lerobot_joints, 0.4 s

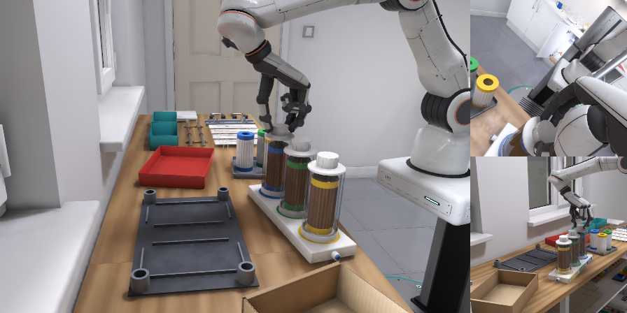R joints 9 28 78 -61 142 115, 526 -114 227, -1 0 -100, -100 0 1, 38, tips 22 36 177, 34 95 178, 8 96 178, -14 57 94, -30 55 84. Torso joints 468. Base. Camera 1004 760 484, -35 -87 -33, -93 37 3
{"j1.pos": 8.9, "j2.pos": 28.5, "j3.pos": 78.4, "j4.pos": -61.1, "j5.pos": 142.2, "j6.pos": 115.4, "grip.pos": 28, "thumb_x.pos": 21.5, "thumb_y.pos": 36.1, "thumb_z.pos": 177.0, "index_x.pos": 33.7, "index_y.pos": 95.3, "index_z.pos": 178.3, "middle_x.pos": 8.5, "middle_y.pos": 95.9, "middle_z.pos": 177.9, "ring_x.pos": -14.2, "ring_y.pos": 56.8, "ring_z.pos": 94.2, "little_x.pos": -30.5, "little_y.pos": 55.5, "little_z.pos": 84.4, "t1.pos": 467.6, "forward.pos": 0.0, "left.pos": 0.0, "turn_left.pos": 0.0}

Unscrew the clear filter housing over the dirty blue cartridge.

{"j1.pos": 6.6, "j2.pos": 26.8, "j3.pos": 81.1, "j4.pos": -63.5, "j5.pos": 138.1, "j6.pos": 109.9, "grip.pos": 14, "thumb_x.pos": 25.8, "thumb_y.pos": 82.0, "thumb_z.pos": 158.3, "index_x.pos": 30.4, "index_y.pos": 73.6, "index_z.pos": 170.7, "middle_x.pos": 7.5, "middle_y.pos": 76.2, "middle_z.pos": 169.2, "ring_x.pos": -14.1, "ring_y.pos": 57.3, "ring_z.pos": 88.1, "little_x.pos": -29.0, "little_y.pos": 56.8, "little_z.pos": 78.8, "t1.pos": 467.6, "forward.pos": 0.0, "left.pos": -0.1, "turn_left.pos": 0.0}
